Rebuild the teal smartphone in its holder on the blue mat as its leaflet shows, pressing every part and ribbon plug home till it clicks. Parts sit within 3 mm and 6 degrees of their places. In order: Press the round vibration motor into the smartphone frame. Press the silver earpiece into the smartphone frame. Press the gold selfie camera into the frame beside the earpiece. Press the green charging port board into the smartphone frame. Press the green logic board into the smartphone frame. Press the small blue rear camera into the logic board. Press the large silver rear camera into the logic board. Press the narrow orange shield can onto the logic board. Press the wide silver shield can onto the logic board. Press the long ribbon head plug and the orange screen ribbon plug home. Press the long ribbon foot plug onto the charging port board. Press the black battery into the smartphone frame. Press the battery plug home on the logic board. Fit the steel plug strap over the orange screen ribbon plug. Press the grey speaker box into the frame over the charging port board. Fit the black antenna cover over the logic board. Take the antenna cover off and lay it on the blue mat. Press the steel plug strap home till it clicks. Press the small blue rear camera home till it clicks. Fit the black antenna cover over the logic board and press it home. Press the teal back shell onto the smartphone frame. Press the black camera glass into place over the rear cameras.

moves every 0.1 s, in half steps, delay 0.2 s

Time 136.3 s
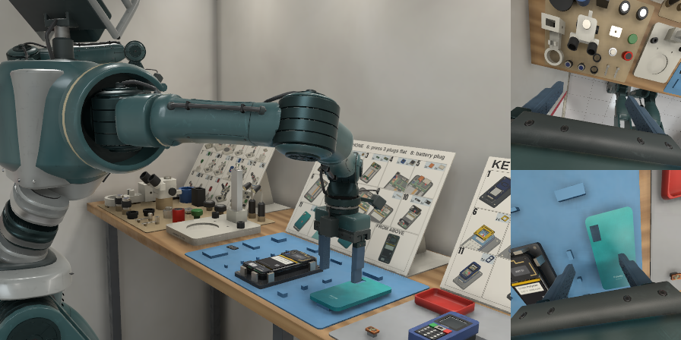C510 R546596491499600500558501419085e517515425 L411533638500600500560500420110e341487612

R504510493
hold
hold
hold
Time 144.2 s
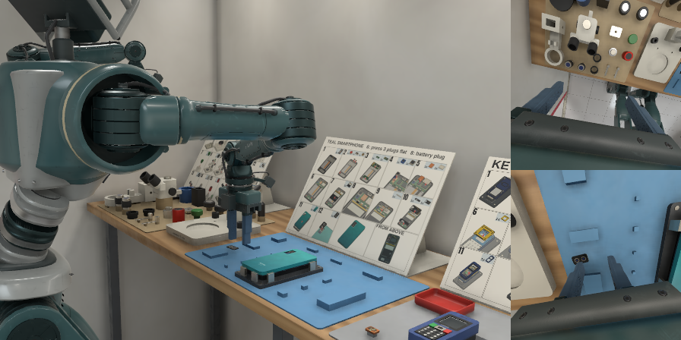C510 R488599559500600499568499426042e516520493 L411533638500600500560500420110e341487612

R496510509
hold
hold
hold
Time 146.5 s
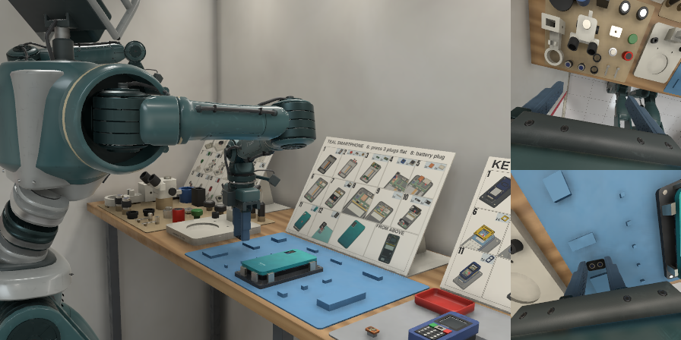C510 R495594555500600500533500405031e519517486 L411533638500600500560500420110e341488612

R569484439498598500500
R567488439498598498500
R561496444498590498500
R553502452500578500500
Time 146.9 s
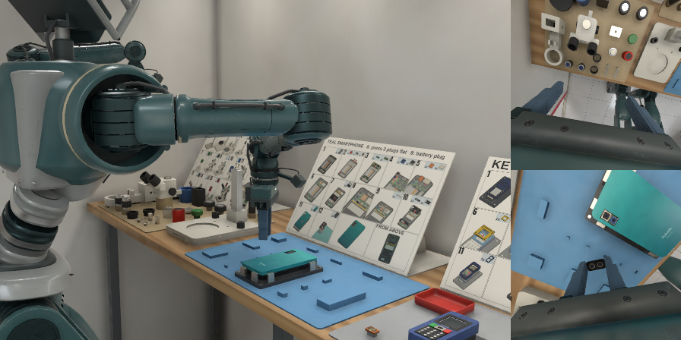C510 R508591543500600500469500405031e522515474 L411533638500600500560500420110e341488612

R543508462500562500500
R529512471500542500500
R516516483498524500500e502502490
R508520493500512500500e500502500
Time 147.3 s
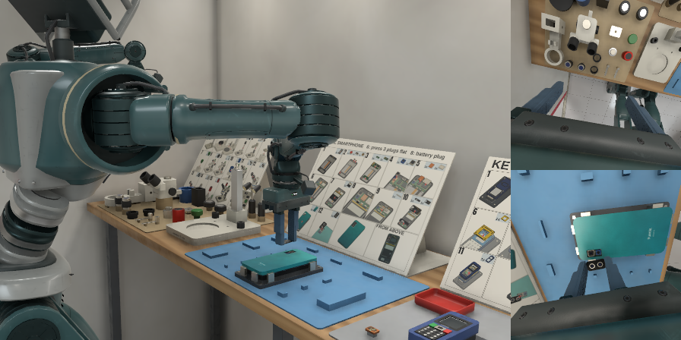C510 R519591534500600499424500434031e524515462 L411533638500600500560500420110e341488612

R504516499
R502512498500502500500
R500506500
hold
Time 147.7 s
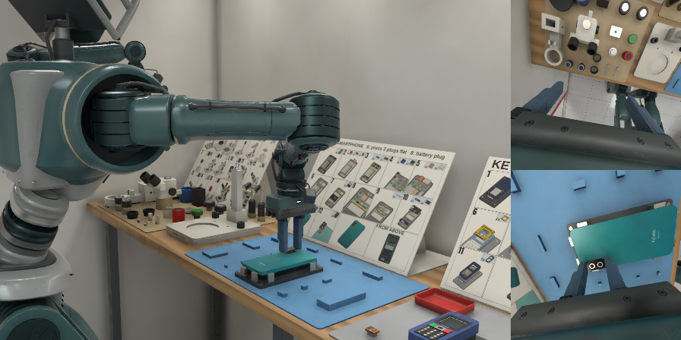C510 R521595532500600499419500441031e524516460 L411533638500600500560500420110e341487612

hold
hold
R500500500500498500510
R500500500500500500505
hold
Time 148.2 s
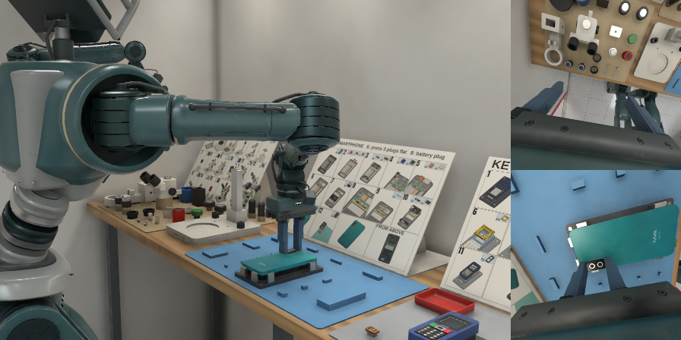C510 R521596532500600499419499441031e524516461 L411533638500600500560500420110e341487612

hold
R500498500
R500492500
R500490500
R500494500
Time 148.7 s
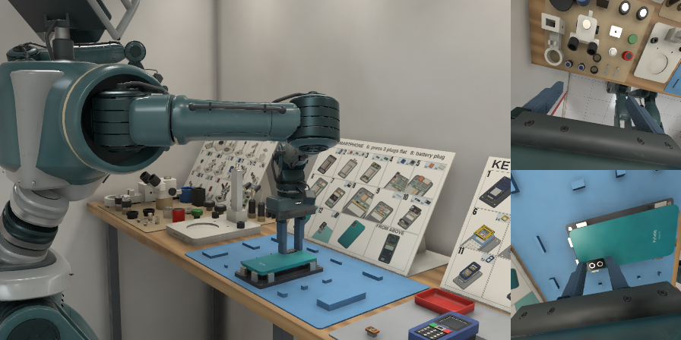C510 R521595532500600499419499442036e524516460 L411533638500600500560500420110e341487612

R500498500500500500464
R502498502502500500500
R502500502
R500502500
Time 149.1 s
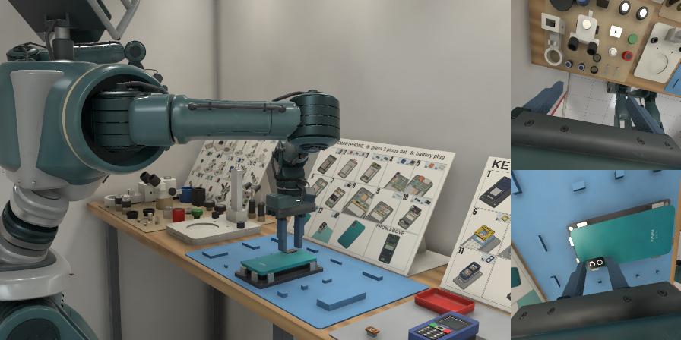C510 R521594532500600499419500442028e524515460 L411533638500600500560500420110e341487612

R500504498
R500506498
R500510500
R500516500
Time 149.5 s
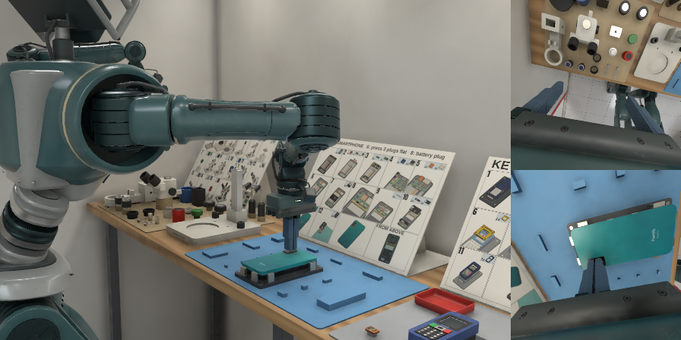C510 R521594532500600500419500442000e524516460 L411533638500600500560500420110e341487612

R500520500
R500528500
R500532500
hold
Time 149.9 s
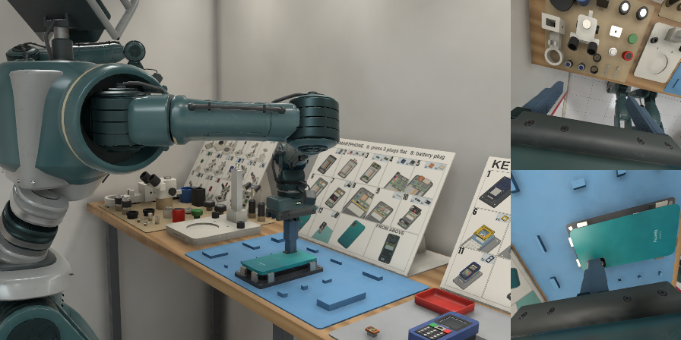C510 R521596532500600500419500442000e524517460 L411533637500600500560500420110e341487612

hold
R500512500
R498490498
R498464489
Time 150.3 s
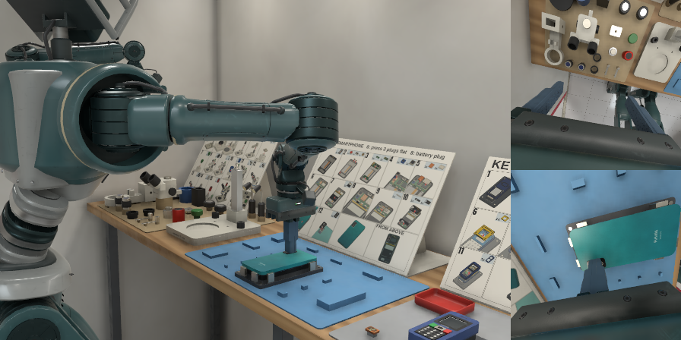C510 R521596532500600500419500442000e524517460 L411533637500600500560500420110e341488612

R496438479502500500540
R493426466502500500540
R493426458500500500540
R491428455498500500540e492464451
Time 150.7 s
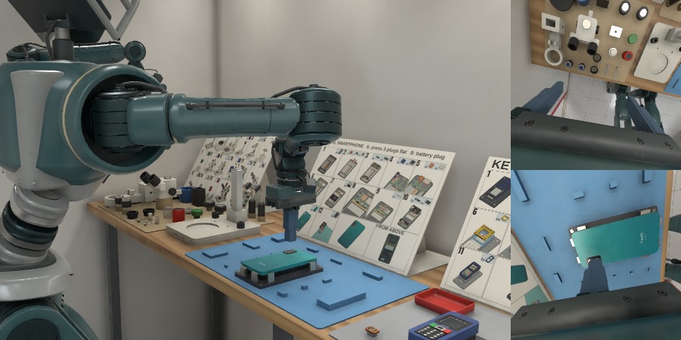C510 R520586529500600500419500442003e524513456 L411533638500600500560500420110e341488612

R493432456500500500540e489468455
R494444462500500500540e489476457
R494456472500500502535
R497476487
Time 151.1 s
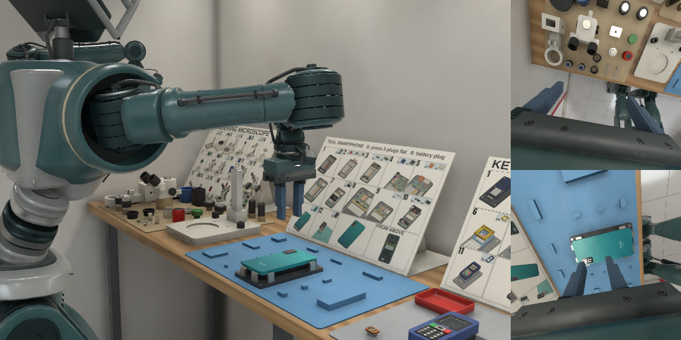C510 R519570518500600500419500442044e522505442 L411533638500600500560500420110e341488612

R501494496498500500500
hold
R500500500
hold
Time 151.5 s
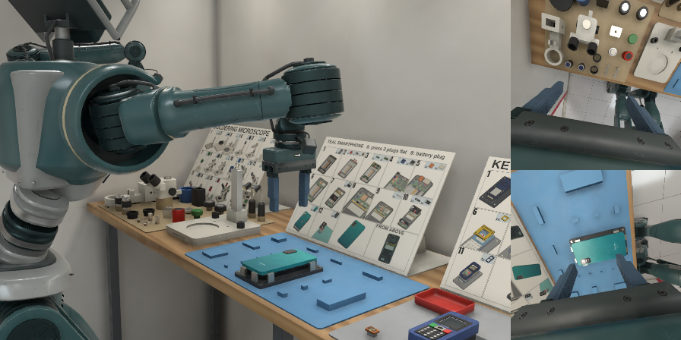C510 R518566516500600500419500442070e521504440 L411533638500600500560500420110e341487612

hold
hold
hold
hold
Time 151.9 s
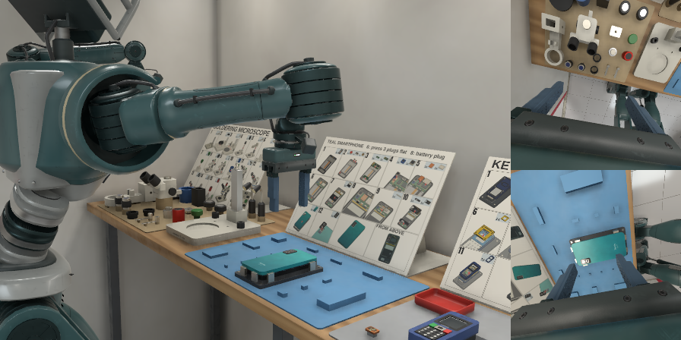C510 R518566516500600500419500442070e521504441 L411533638500600500560500420110e341487612

hold
hold
hold
hold
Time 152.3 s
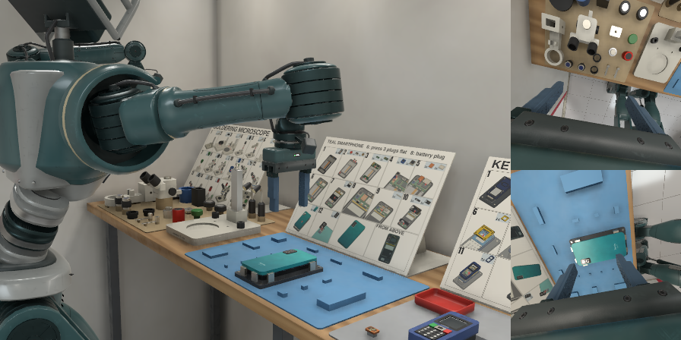C510 R518566516500600500419500442070e521504441 L411533638500600500560500420110e341487612

done
